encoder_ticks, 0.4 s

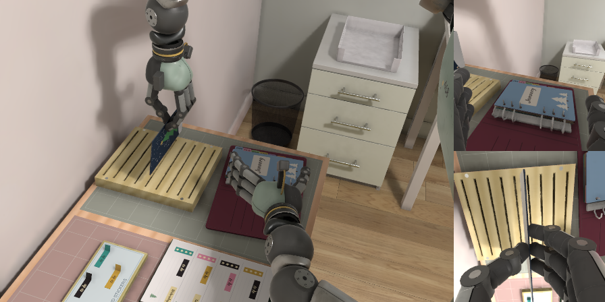R joints 107 21 -118 79 -72 19 -28, 613 -155 154, 0 0 -100, -100 9 0, 0, tips 0 -8 144, 23 7 146, 0 6 146, -23 6 147. L joints -9 11 -17 116 -58 -10 101, 387 -97 110, 26 -95 -15, -96 -25 -8, 126, tips 0 76 145, 23 -74 147, 0 -74 147, -23 -74 147. Torso joints 737. Base. Camera 352 633 747, 13 -76 -63, -98 -21 6
3262,2283,710,2942,1230,2270,1732,0,0,-8,144,23,7,146,0,6,146,-23,6,147,1940,2177,1858,3371,1390,1938,3201,126,0,76,145,23,-74,147,0,-74,147,-23,-74,147,737,0,0,2048

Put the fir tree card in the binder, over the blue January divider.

3256,2290,718,2923,1223,2298,1740,0,0,6,137,23,-2,143,0,-1,143,-23,-3,143,1940,2177,1858,3371,1391,1937,3201,126,0,76,145,23,-74,147,0,-74,147,-23,-74,147,738,0,0,2048
